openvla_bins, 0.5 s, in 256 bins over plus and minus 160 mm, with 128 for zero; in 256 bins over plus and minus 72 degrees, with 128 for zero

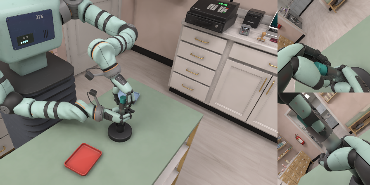R -26 70 832, 83 -27 49, 55 56 -63, 0, tips 19 52 93, 17 35 60, 4 33 58. L -61 42 769, -11 79 60, -91 -32 25, 20, tips 13 -23 104, 21 -54 105, 6 -57 105. Base. Camera 664, 10 -79 -61

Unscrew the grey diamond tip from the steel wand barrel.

128 128 128 128 128 128 0 128 128 128 128 128 128 128 128 128 126 129 128 137 69 82 14 128 128 128 128 128 128 128 128 128 128 128 128
